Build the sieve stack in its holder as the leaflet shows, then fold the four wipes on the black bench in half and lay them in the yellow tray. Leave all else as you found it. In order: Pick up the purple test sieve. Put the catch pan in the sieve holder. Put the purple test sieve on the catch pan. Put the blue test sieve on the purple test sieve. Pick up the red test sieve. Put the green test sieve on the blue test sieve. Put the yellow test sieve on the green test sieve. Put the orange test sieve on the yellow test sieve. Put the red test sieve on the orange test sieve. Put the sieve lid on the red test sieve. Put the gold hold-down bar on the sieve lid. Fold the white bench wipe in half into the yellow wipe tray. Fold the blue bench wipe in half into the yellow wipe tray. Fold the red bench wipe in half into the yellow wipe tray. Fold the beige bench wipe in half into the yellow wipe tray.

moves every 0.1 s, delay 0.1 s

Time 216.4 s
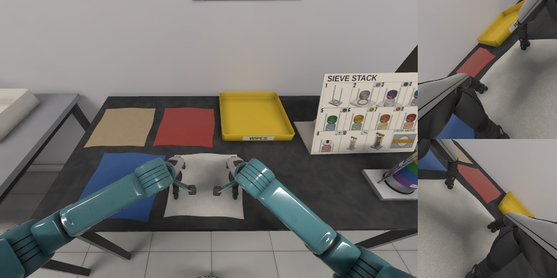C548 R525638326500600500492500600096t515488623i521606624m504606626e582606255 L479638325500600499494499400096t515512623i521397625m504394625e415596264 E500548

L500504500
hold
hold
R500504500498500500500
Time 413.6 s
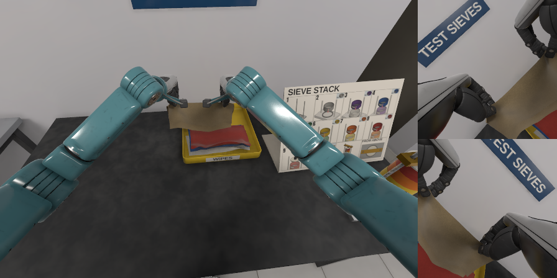C548 R519590375497595532493467594000t515537625i521549625m504548625e574578291 L476591375503595532493532406000t515462624i520449625m504449625e425579287 E500548

R515501511501498500500 L515501509502498500500
R514502512502498500500 L514502510502498500500
R513502513502498500500 L514503511501498500500
R513502514502498501500 L513502512501498500500
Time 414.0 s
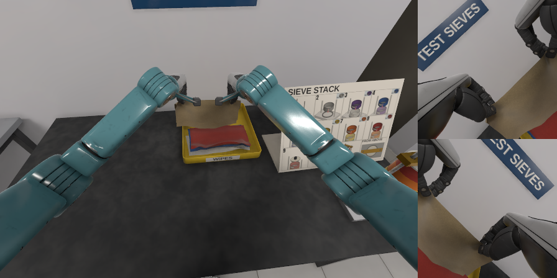C548 R525591380496594534490466593000t515537625i521549625m504548625e578577291 L483591379502594535496535406000t515462624i520449625m504449625e432578290 E500548

R512502515502497501500 L512502512502498500500
R510503515501497500500 L510503512503497500500
R509503516502498500500 L509504513
R508504518503498501500 L509505516503498500500
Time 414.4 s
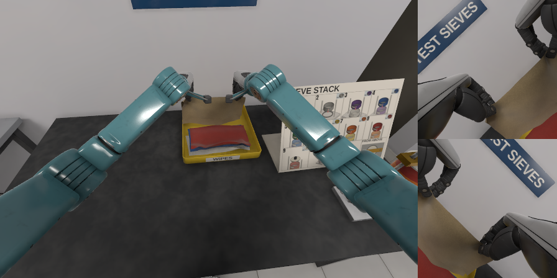C548 R530592386495593536486464592000t515537625i521549625m504548625e580576292 L488592384500593537500537407000t515462624i520449625m504449625e439577292 E500548

R508506519503498501500 L507506519504498500500
R507507521503498501500 L506509520504498500500
R505508522503499500500 L504510521503499500500
R502510521504499500500 L502512520503499500500
